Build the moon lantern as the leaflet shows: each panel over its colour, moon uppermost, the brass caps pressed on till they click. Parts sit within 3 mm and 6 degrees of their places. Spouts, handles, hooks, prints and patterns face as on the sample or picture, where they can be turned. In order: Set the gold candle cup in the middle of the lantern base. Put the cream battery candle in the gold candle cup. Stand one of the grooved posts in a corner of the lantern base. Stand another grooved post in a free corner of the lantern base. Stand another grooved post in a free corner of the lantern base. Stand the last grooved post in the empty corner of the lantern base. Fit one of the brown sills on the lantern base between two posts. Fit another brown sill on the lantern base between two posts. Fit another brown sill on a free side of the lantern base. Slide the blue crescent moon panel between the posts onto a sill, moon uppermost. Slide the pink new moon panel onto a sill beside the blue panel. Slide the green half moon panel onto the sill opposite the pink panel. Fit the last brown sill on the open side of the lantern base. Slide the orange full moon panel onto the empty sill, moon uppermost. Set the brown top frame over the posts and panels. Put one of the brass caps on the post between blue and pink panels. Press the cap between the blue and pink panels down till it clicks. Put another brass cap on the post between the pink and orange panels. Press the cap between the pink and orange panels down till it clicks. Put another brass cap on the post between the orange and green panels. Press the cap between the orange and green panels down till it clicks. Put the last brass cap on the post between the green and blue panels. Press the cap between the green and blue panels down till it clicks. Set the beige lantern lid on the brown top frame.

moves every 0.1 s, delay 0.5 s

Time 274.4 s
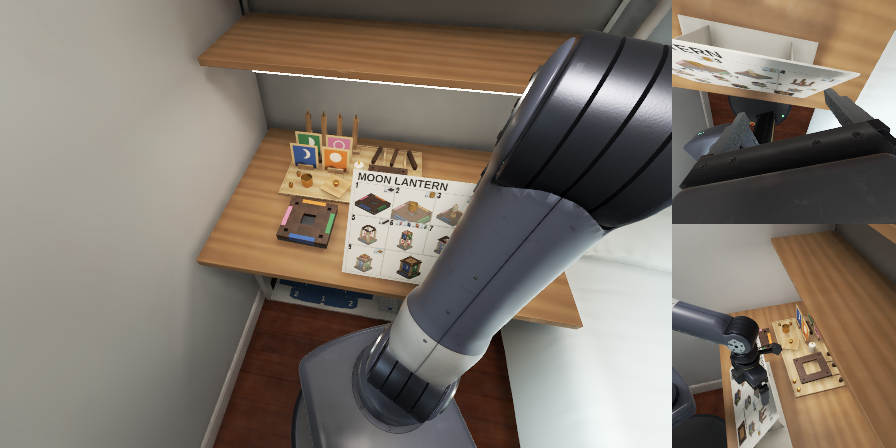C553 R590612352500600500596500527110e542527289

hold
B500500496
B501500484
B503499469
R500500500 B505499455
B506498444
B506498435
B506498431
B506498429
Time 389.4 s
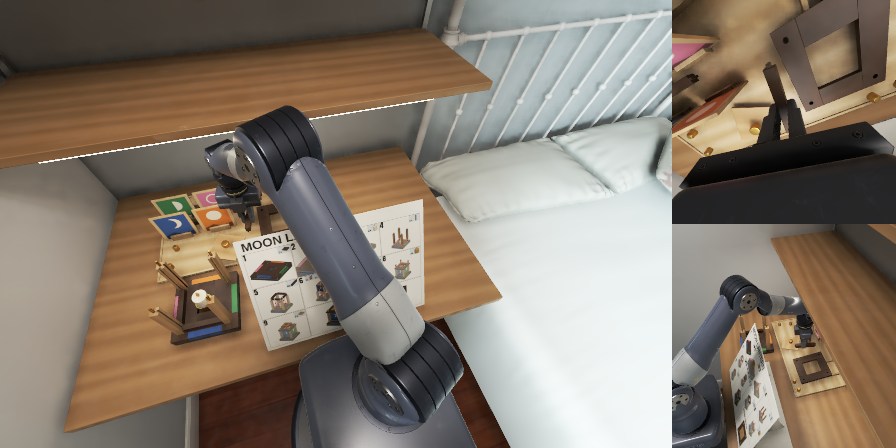C553 R438664377501600499599499511013e483560326

R500473456499497500500
R500472456500496500500
R502474457500496500500
R505478461499497500500
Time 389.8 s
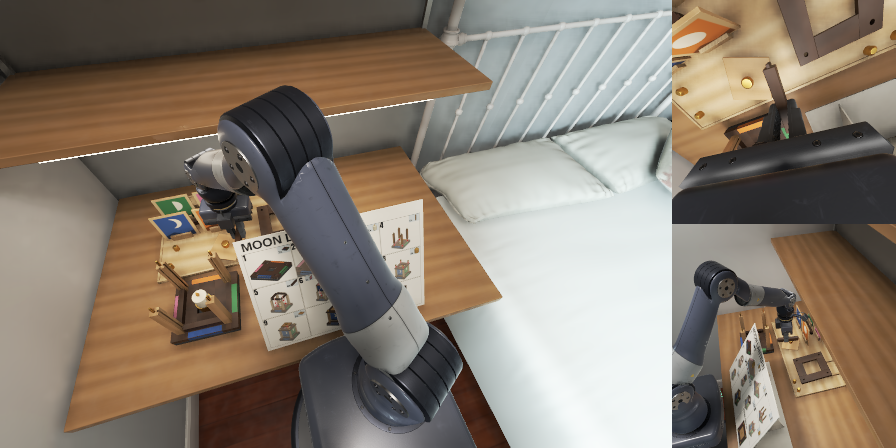C553 R437654356501600499599499515013e486547312

R508483465499497500500
R509489473
R508493481500499501500
R505497491
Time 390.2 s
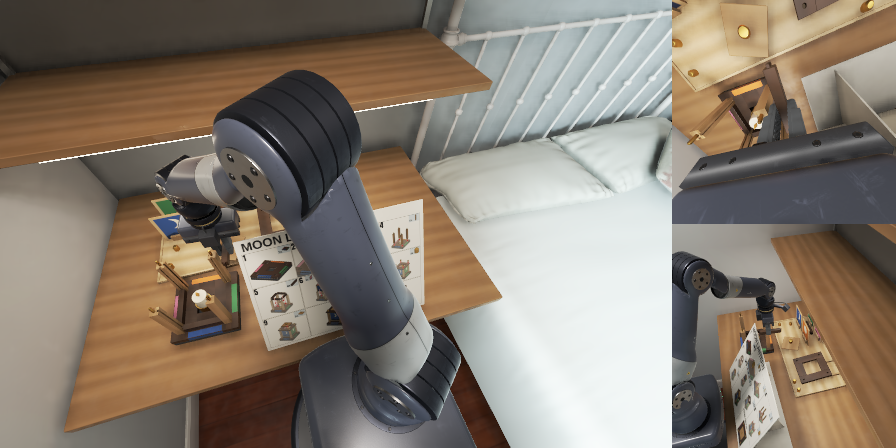C553 R437642337501600500598499520013e492537299

hold
hold
hold
hold
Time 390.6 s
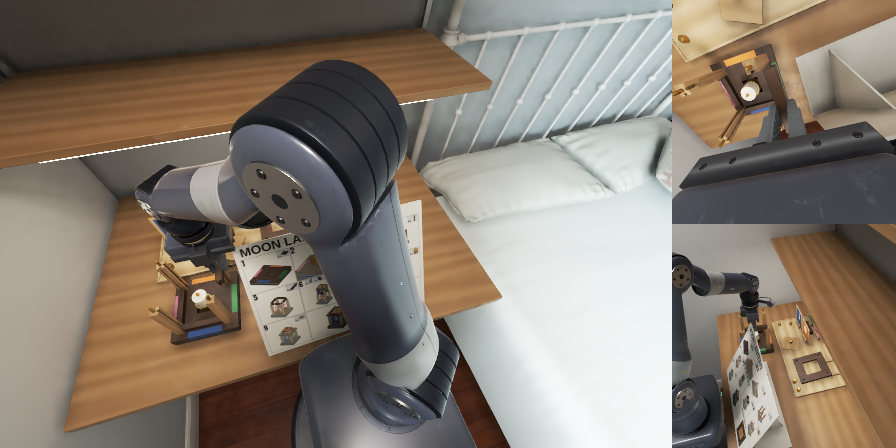C553 R440636323500600499597500523013e499531289

hold
hold
hold
hold
R493500499502500500500
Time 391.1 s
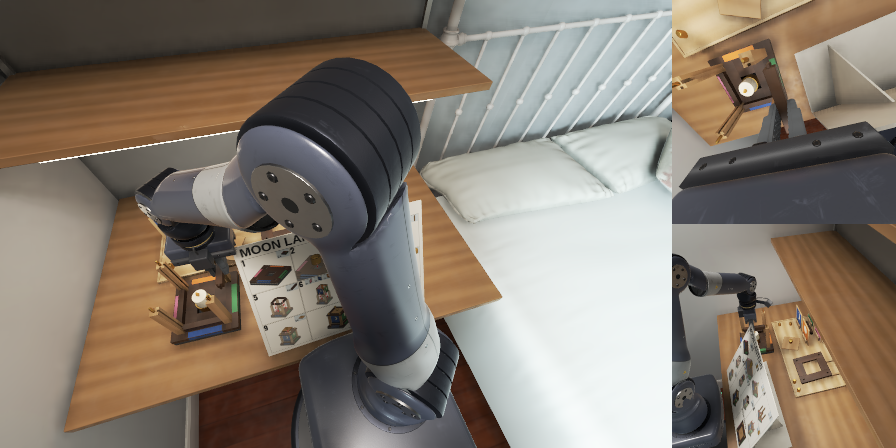C553 R440636322500600499597500524013e501530288

R485499497505501501500
R484499497505501501500
R486500497504500501500
R491504499502500501500
R496508499501500501500
R500511500
R501513500
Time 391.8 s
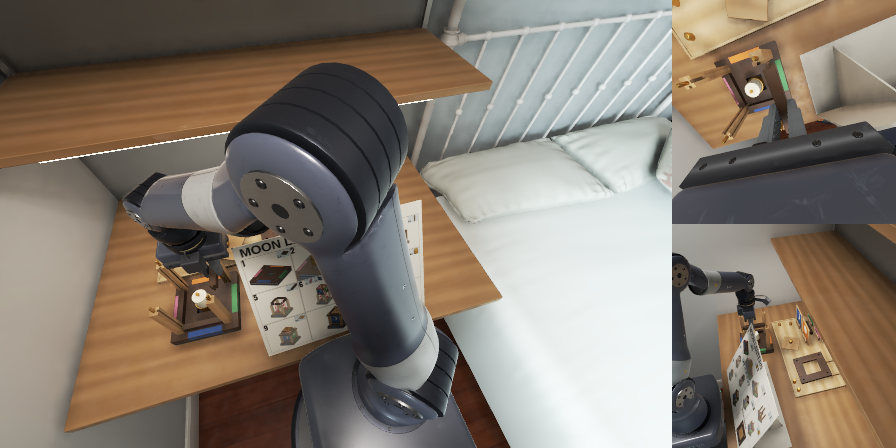C553 R436636321500600504597500523013e499531287

R501509500
hold
hold
hold
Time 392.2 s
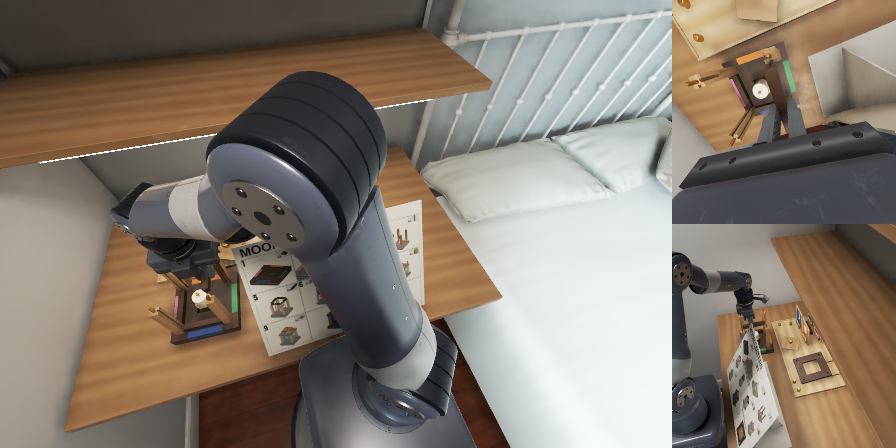C553 R432638321499600507597500523013e496532287

hold
R501502501
R501505501
R501504501
hold
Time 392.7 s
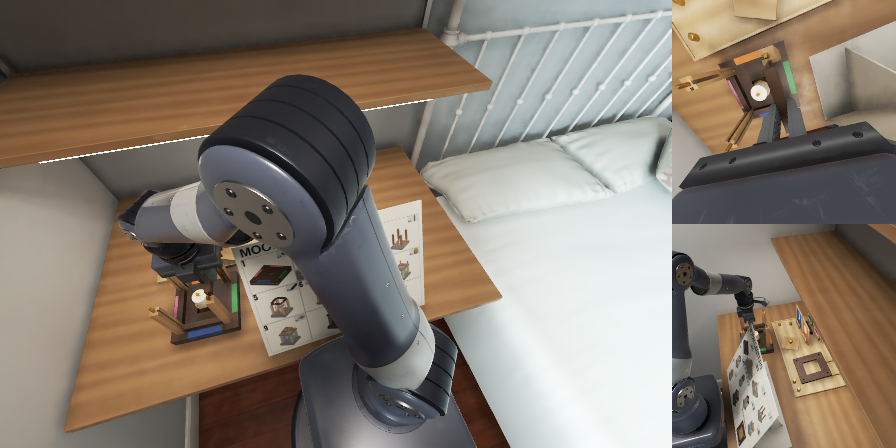C553 R432642321499600507597500523013e494533288

hold
R501499499
hold
R502500499
hold
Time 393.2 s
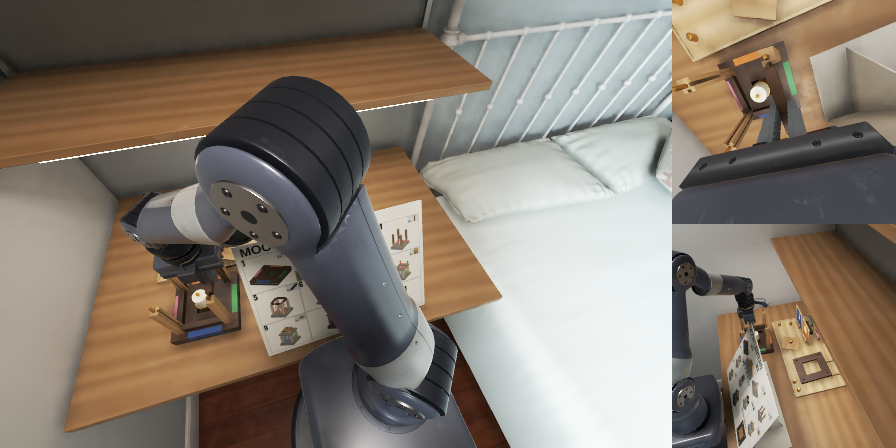C553 R432643321499600507597500523013e493533288

hold
R501499500
hold
R501502499
R501505499
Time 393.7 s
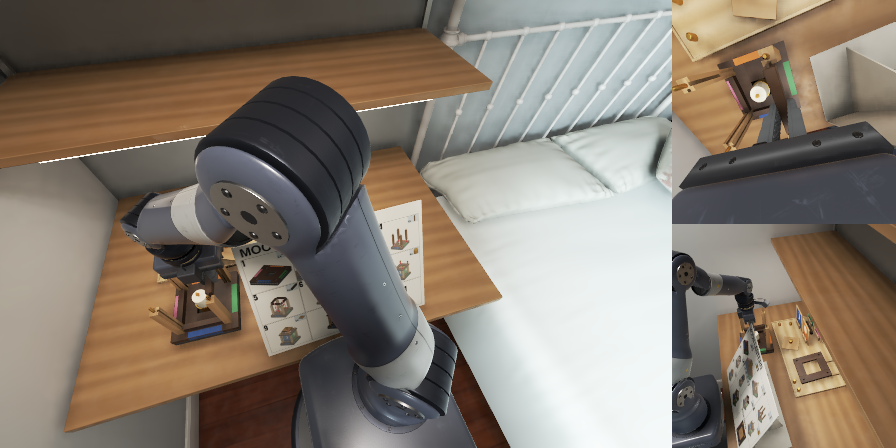C553 R432643321499600507597500523013e493533288

R501504499
hold
R502503499499500499500
hold
R501502500
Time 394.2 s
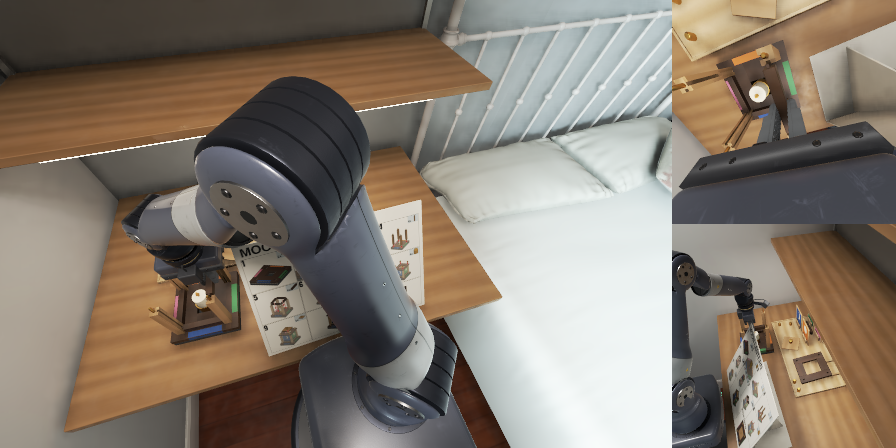C553 R432644321498600507597500523013e493533288

hold
hold
R502499500
R502496500
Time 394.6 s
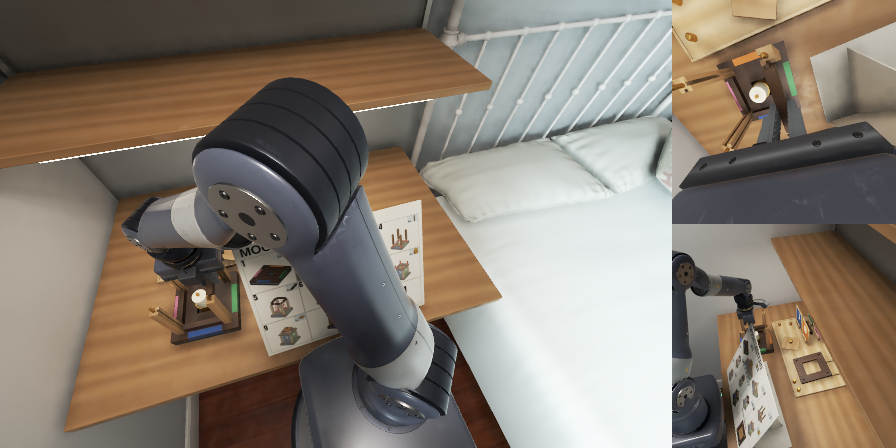C553 R432644321498600508597500523013e493534288

hold
hold
hold
R501502499
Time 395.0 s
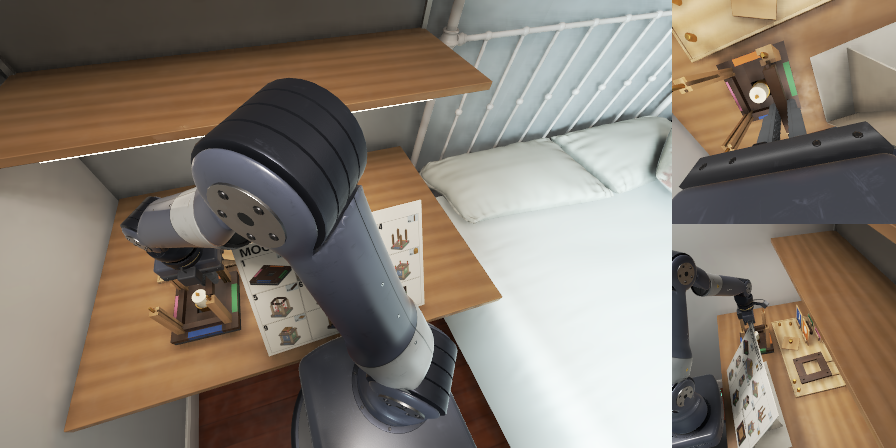C553 R432644321499600508597500523013e493534288

R501505499
hold
hold
hold
R501493500
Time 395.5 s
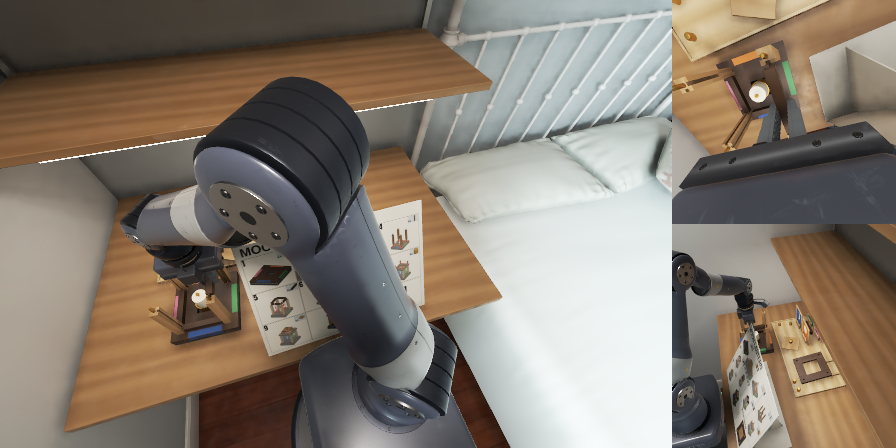C553 R432643321499600507597499523013e493533288

R501484500
R501480501
R502482501
R503488501
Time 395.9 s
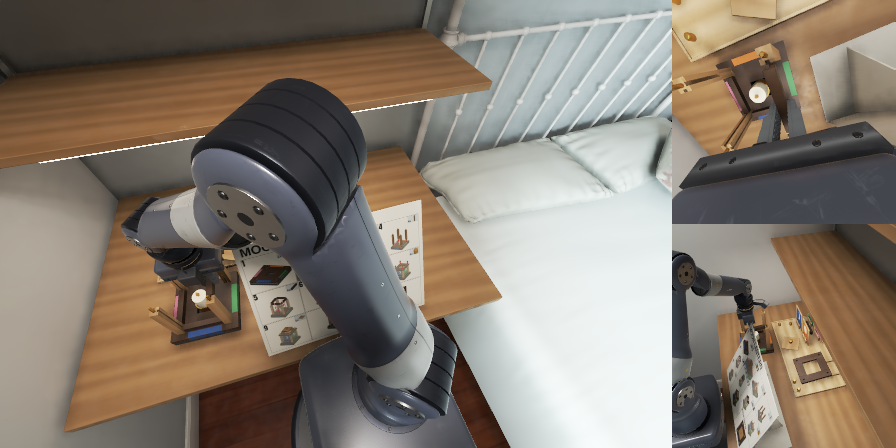C553 R432644321499600508597500523013e493534288

R505492501
R509496502
R513499503
R517500504
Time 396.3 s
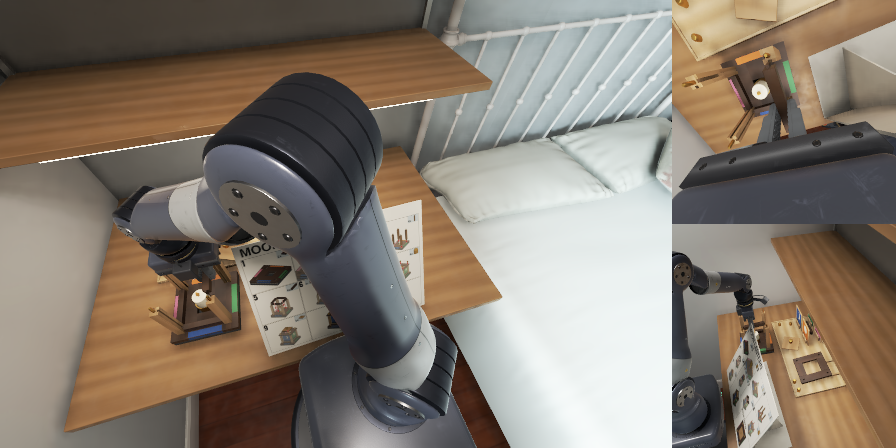C553 R432638321499600507597500523013e495532287

R517500504
R511500502
hold
R501499500
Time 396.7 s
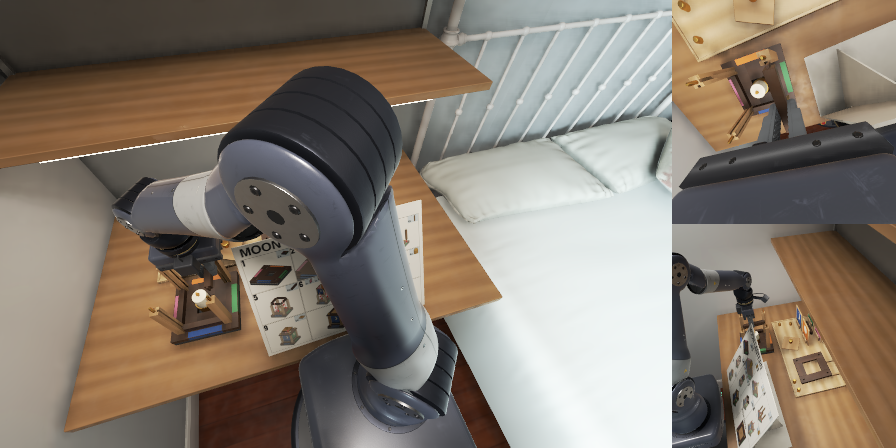C553 R435636321499600507597499523013e498531286

hold
R500499500
R493500498498500500500
R486501496496499499500
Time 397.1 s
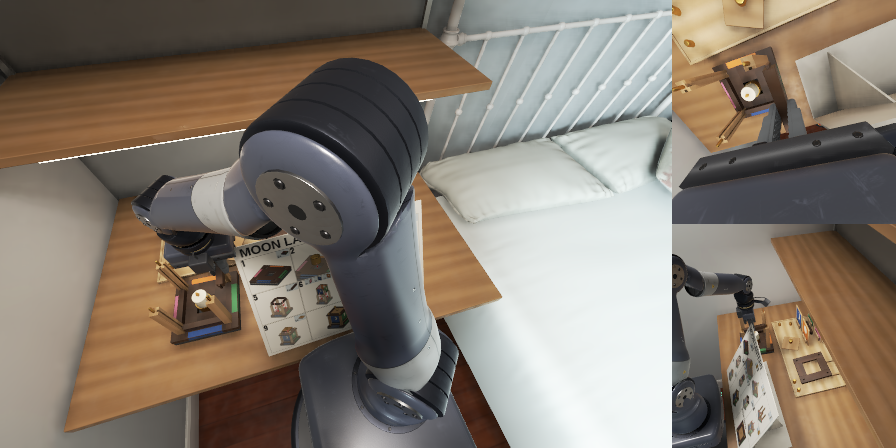C553 R440636323499600507597499523013e502530286

R484501496495499499500
R487501497496499500500
R492505498497499500500
R497508499
R500511499
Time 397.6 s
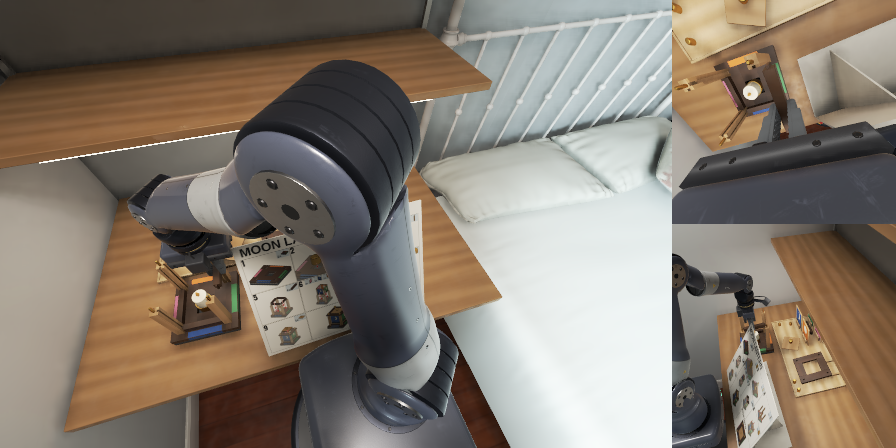C553 R437636322499600505597500523013e501530286

R501513500
R501509500
hold
hold
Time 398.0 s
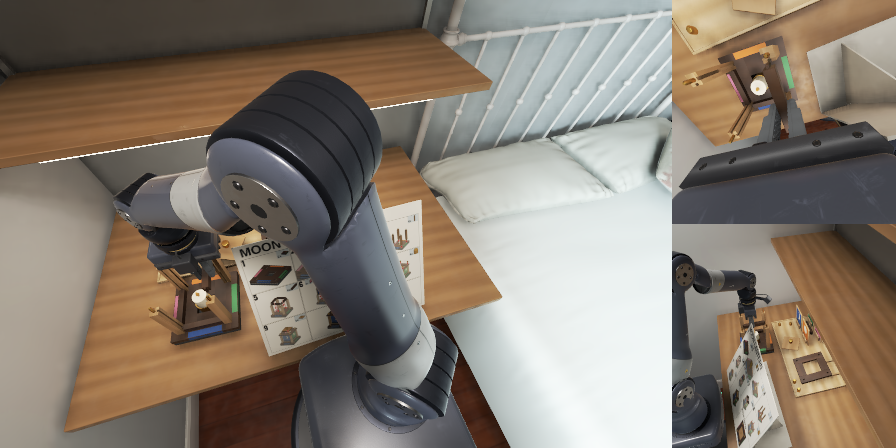C553 R432638321500600499597500524013e495533289

R501502500
R501505500
R501505500
hold
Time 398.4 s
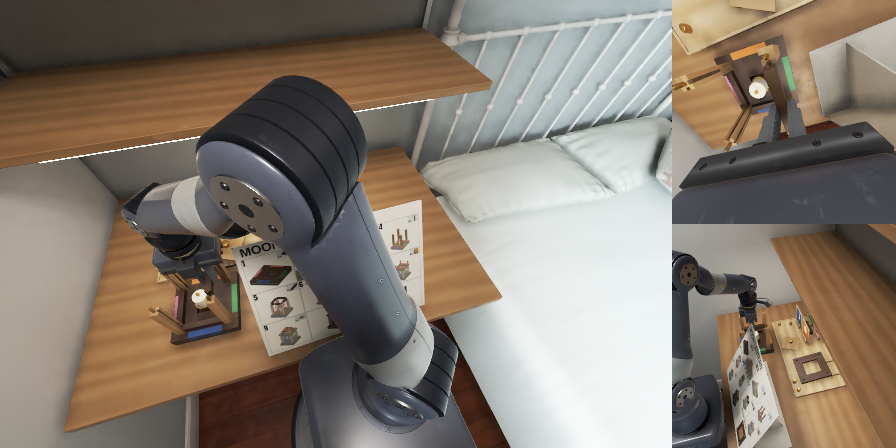C553 R432642321500600499597500524013e493534290

hold
hold
R502499500
R502496500
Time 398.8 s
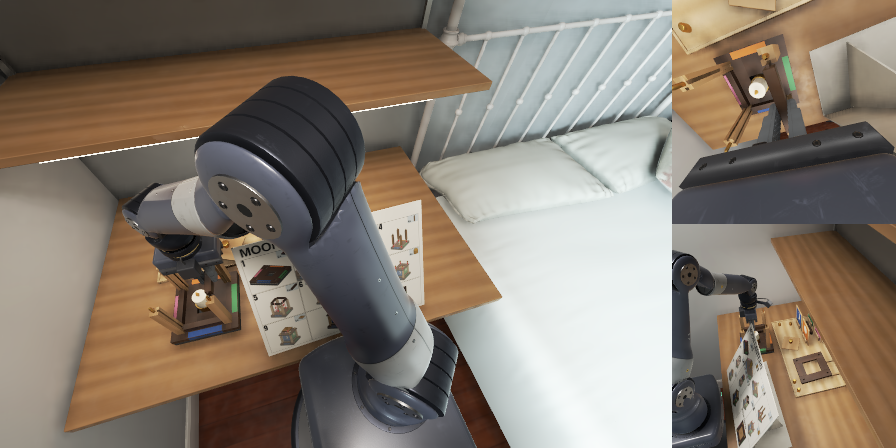C553 R432643321500600499597500524013e492534290

R501495500
hold
hold
hold
R501503499
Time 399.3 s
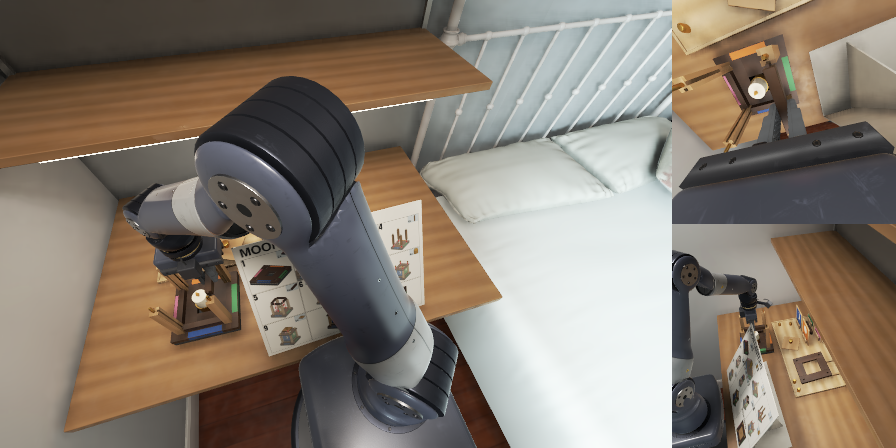C553 R432643321500600499597500524013e492534290

R501506499
R501504499
hold
R501502500
hold
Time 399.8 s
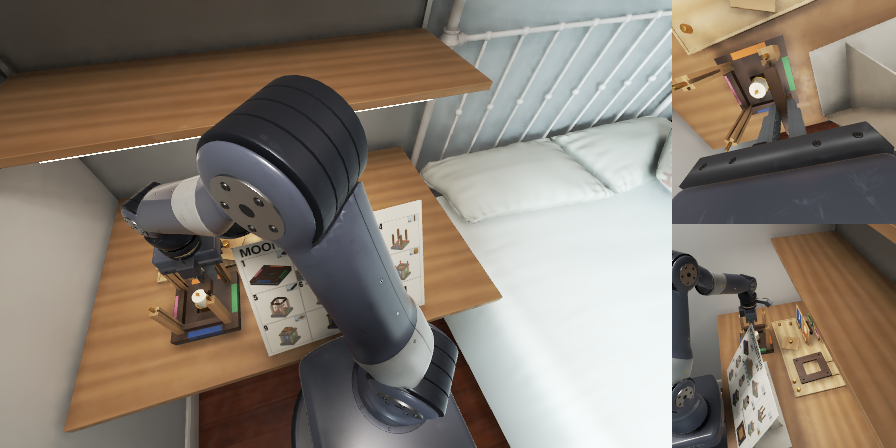C553 R432642321500600500597500524013e493534290

R501501500
R501494500
R501487500
R502484500
R502486500
R503489501
R505494501
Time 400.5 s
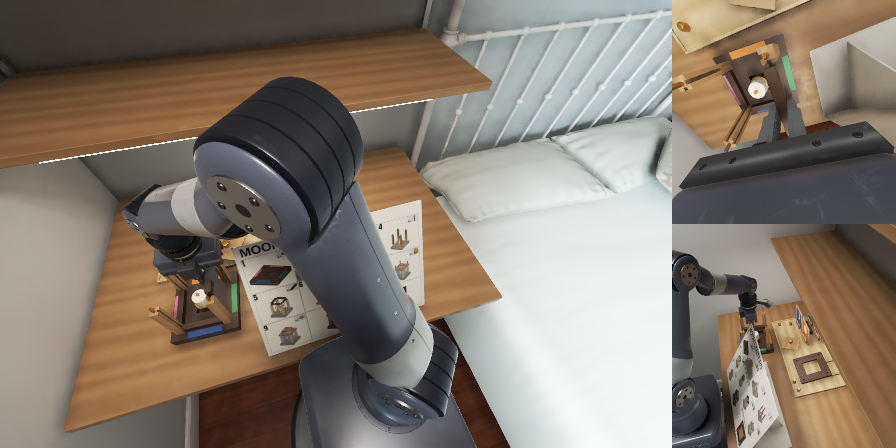C553 R432643321500600499597500524013e492534290

R510497502
R515498502
R517499503
R516499503
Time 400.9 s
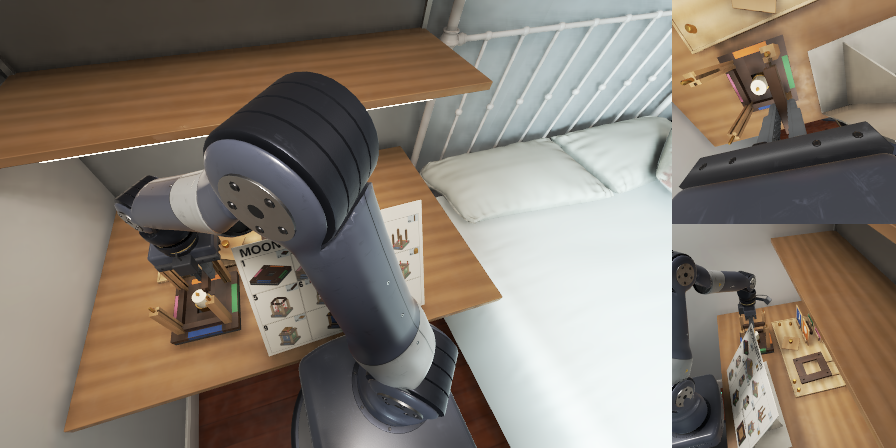C553 R432637321500600500597500524013e495533289

R510499502
hold
hold
hold
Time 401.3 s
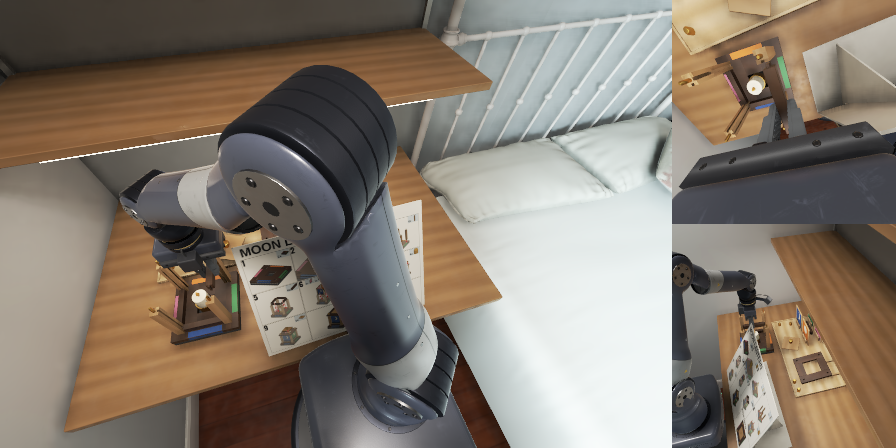C553 R436636321500600499597500524013e498531288

R495500498502501500500
R488500497504501501500
R485500497505500501500
R487499497505500501500
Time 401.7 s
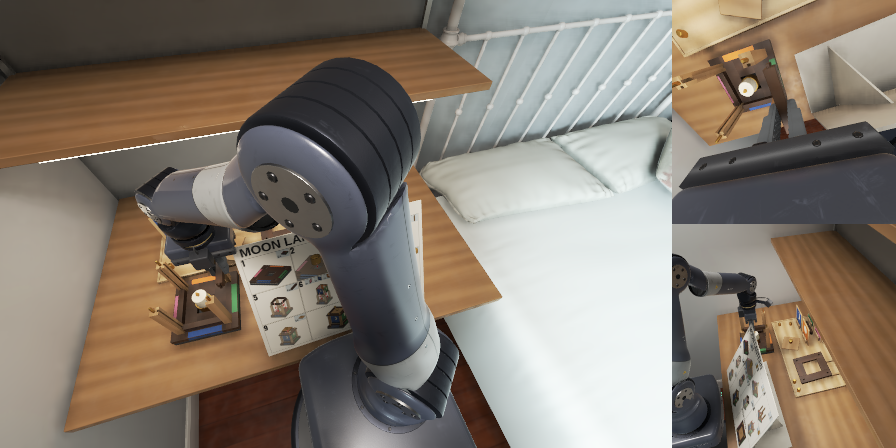C553 R440636322500600499597500524013e501530288

R490500498504500502500
R494502499
R497506499
R499509500501501500500
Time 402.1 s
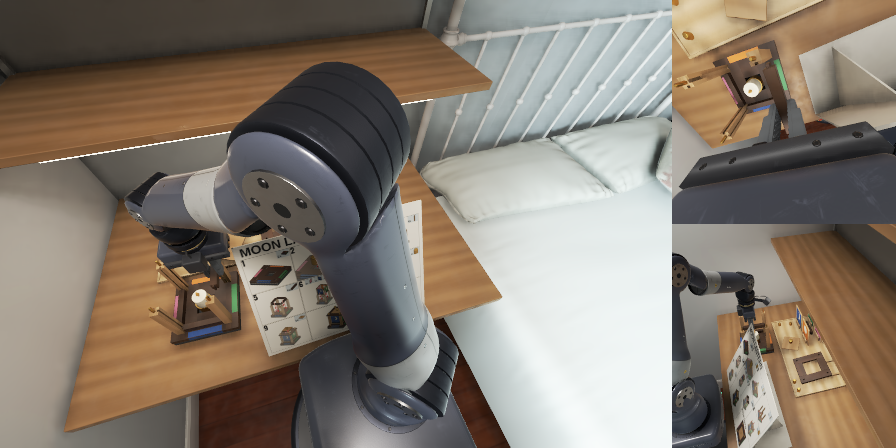C553 R437636321500600503597499524013e499531287

R501511500
R502511500
R501507500
hold
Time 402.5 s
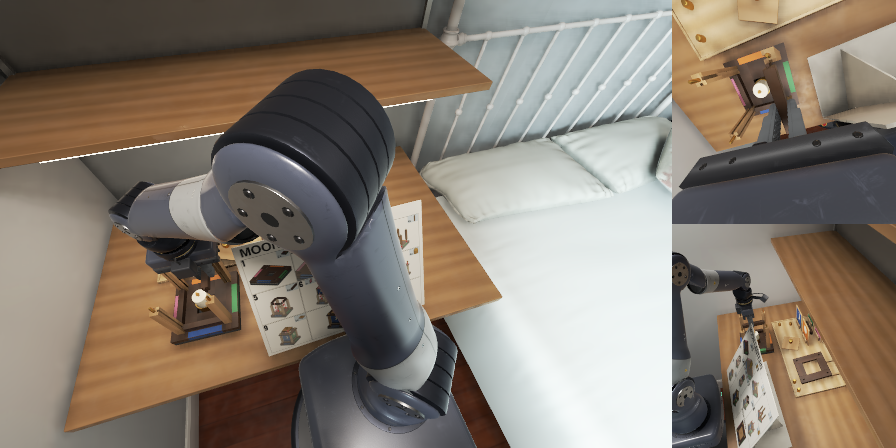C553 R432637321498600508597500524013e497531286

hold
hold
R501502500
R501505500
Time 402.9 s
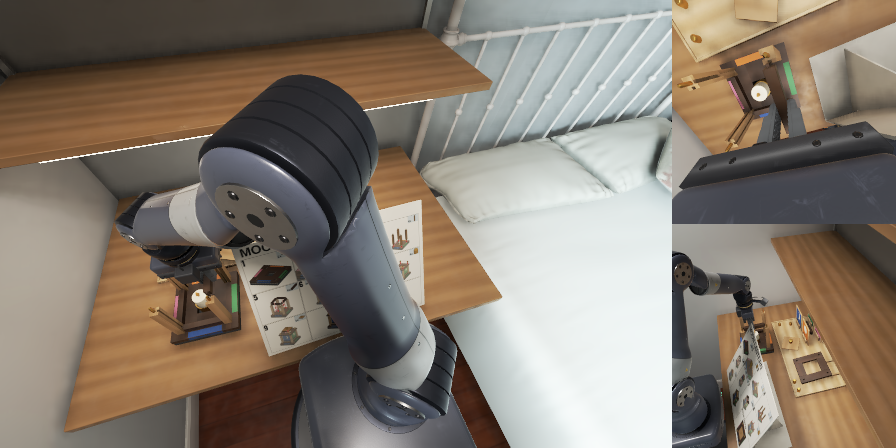C553 R432642321498600509597499523013e495533287

hold
hold
hold
R501500500
hold
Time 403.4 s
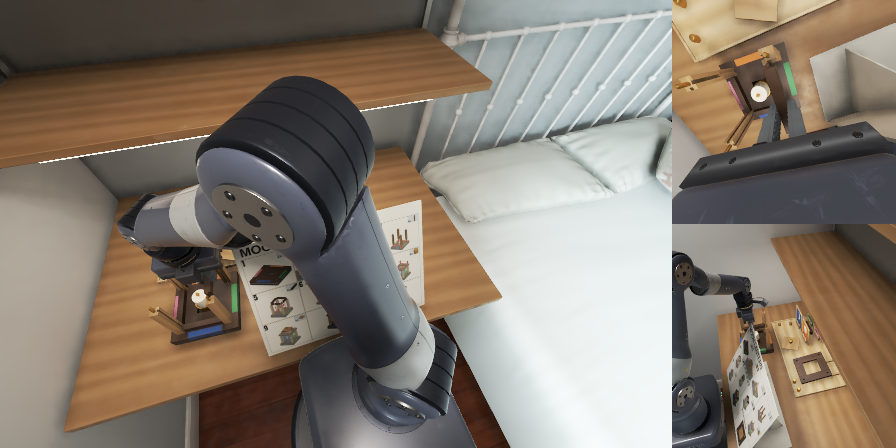C553 R432643321498600509597499523013e494533288

R501500500
hold
hold
R501503500
R501505500
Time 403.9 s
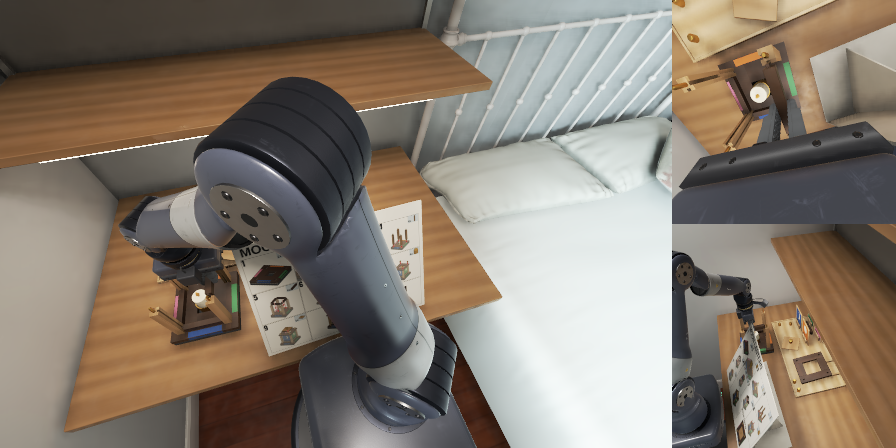C553 R432643321498600509597500523013e493533288

R501504499
hold
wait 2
R501503501497500500500
R501507501495500499500
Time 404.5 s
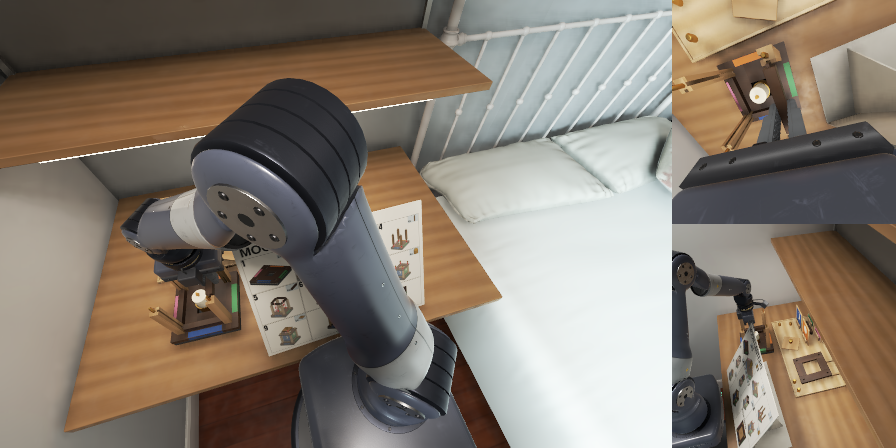C553 R432645321498600509597500523013e493534288

R501508501496500499500
R501507500497500499500
R501509500
R501514500499500500500
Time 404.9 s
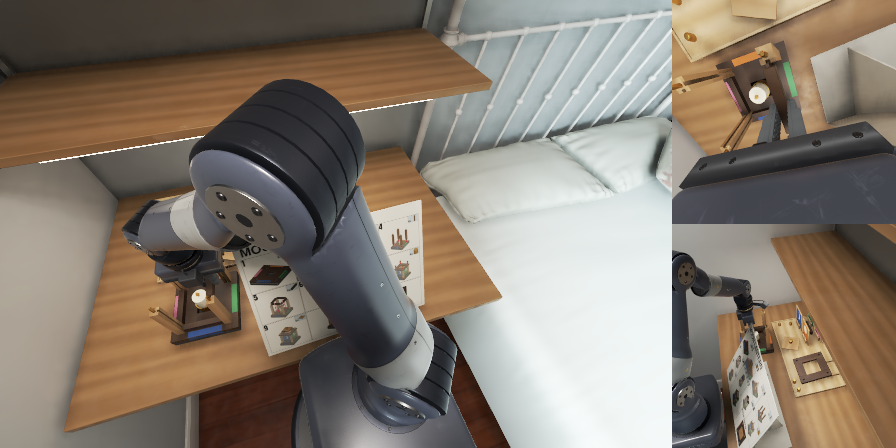C553 R432645321498600508597500523013e492534288

R502523500
R501530500
R501535499
R501535499
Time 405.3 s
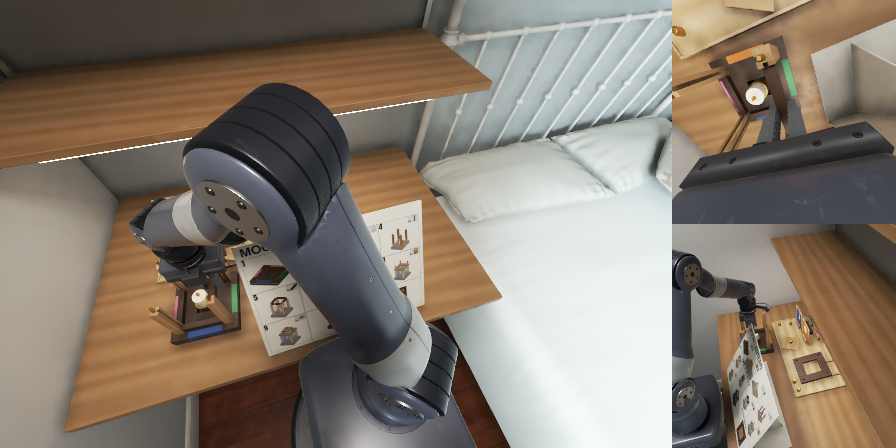C553 R432649321500600502597499523013e490536291

R501531500
R501525500
R501519500
R501512500
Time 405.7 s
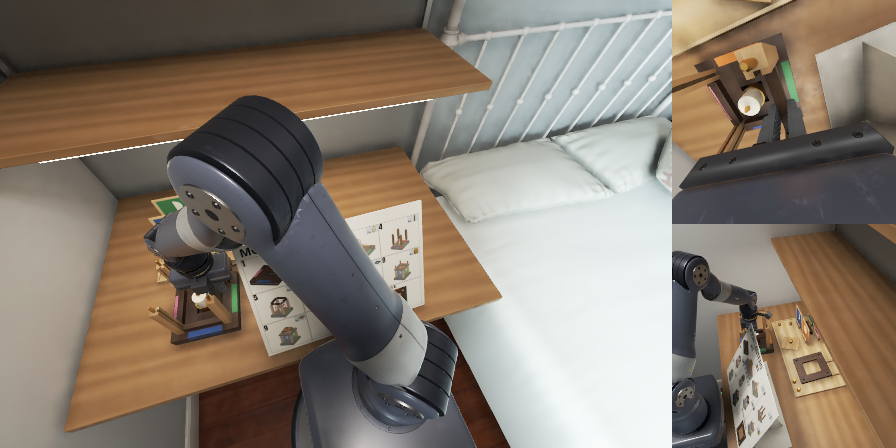C553 R432660321500600502597500523013e484539294

R501506500
hold
hold
R501503500500499500511
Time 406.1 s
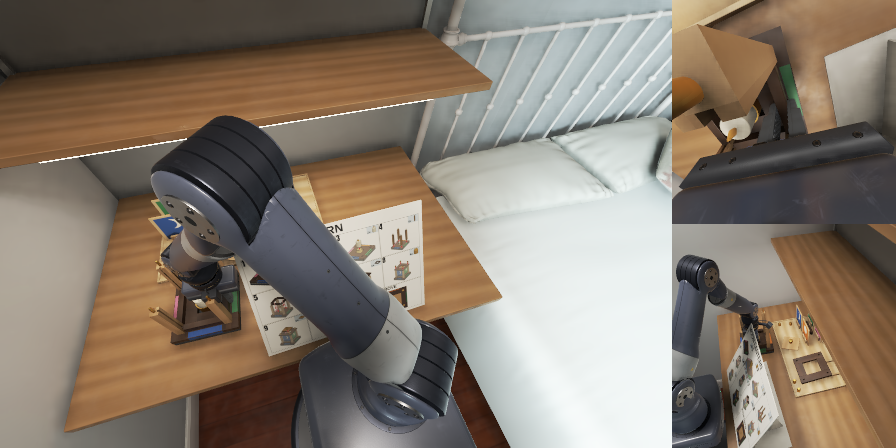C553 R432673321500600502597500523013e477546297

hold
R501502500500500500500
hold
hold
hold
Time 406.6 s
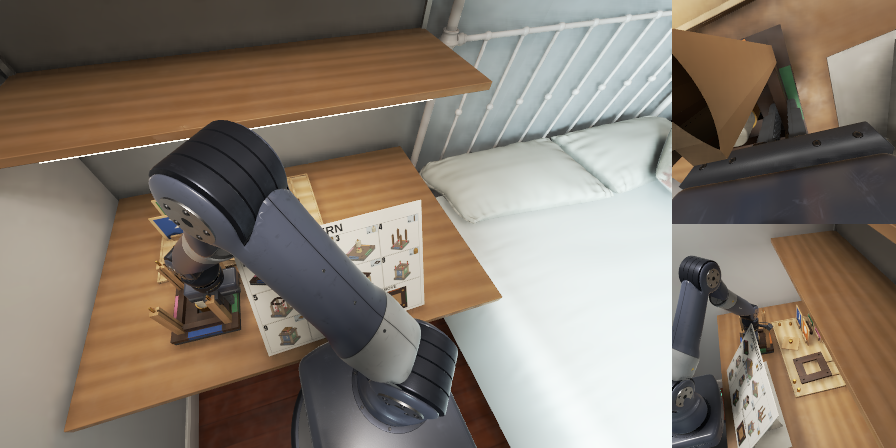C553 R432675321500600502597500523013e475548298

R501491500
R501481500
R501469500
R501461500
R501456499
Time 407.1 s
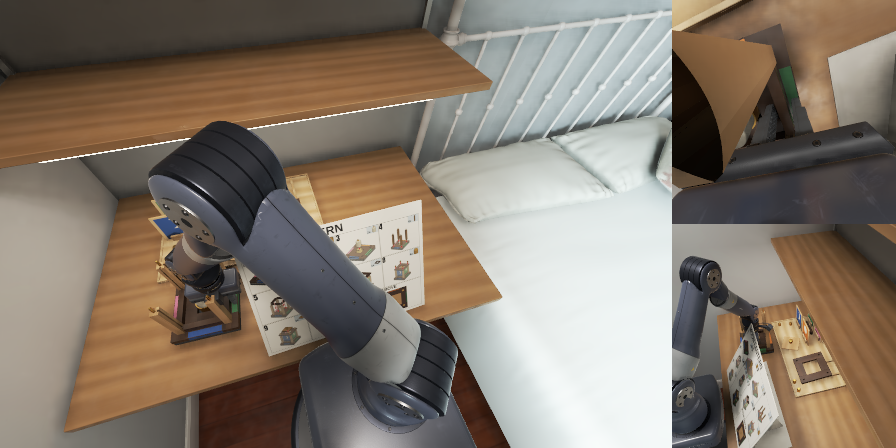C553 R432676321500600501597500523024e475548298

R500455499
R500457500
R501463500500500500496
R500474500499498500500
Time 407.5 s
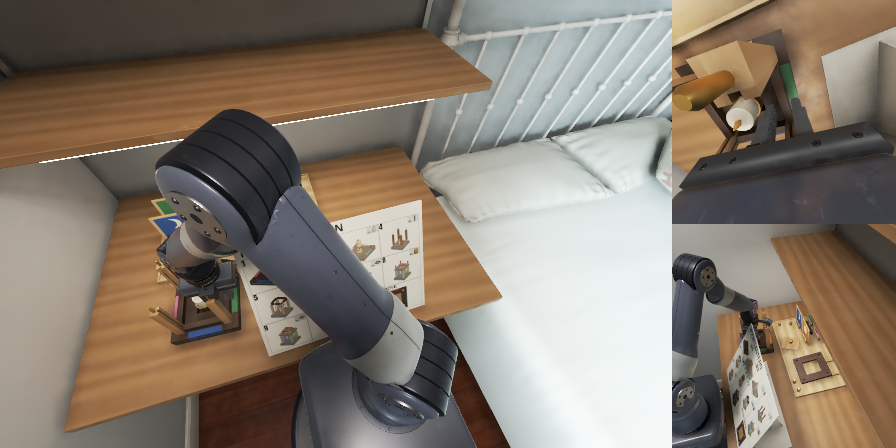C553 R432666321500600502597500523024e479544296

R498484500498496501500
R492490502497493503500
R485494504496489504500
R478497506495487504500
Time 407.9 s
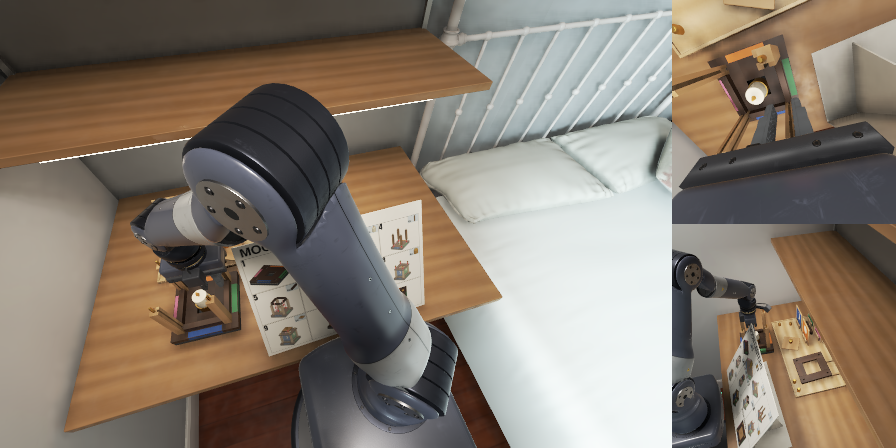C553 R432647321500600502597500523023e489536291

R473497507494485505500
R475496506494485506500
R481495505495487505500
R487495503496491504500
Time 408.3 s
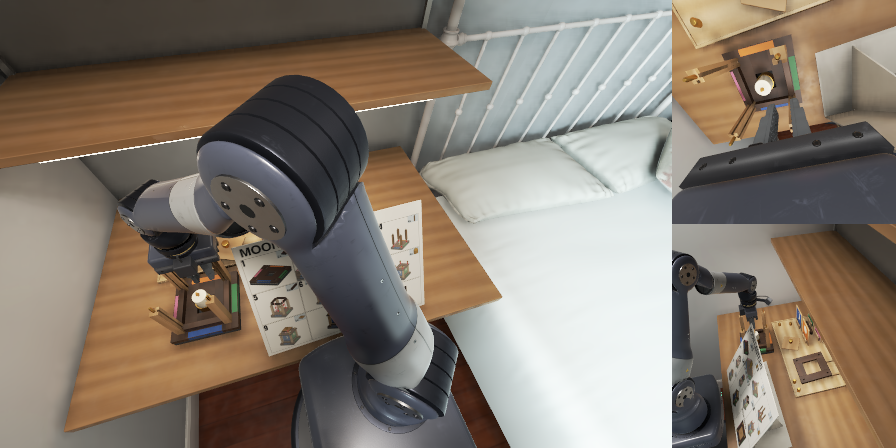C553 R429640321497600498595504531020e493534290

R492496502498494503500
R497498500
hold
hold
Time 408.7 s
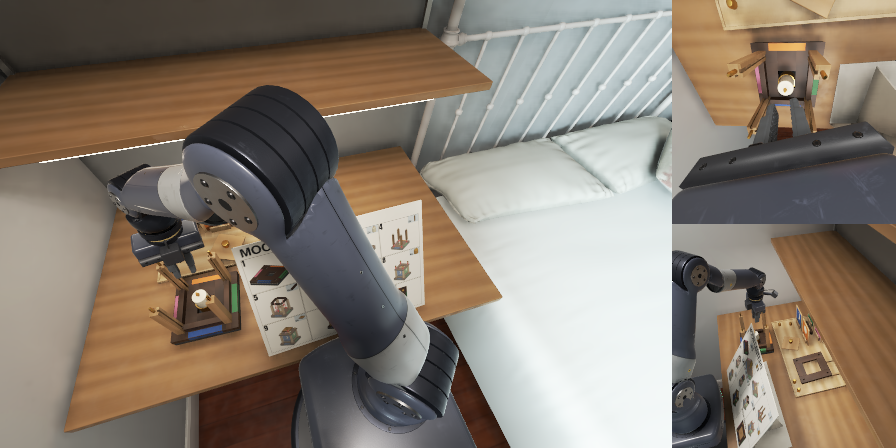C553 R418639324491599488585514550020e487538294

R501499500
B500501500
B499508500
B498520500
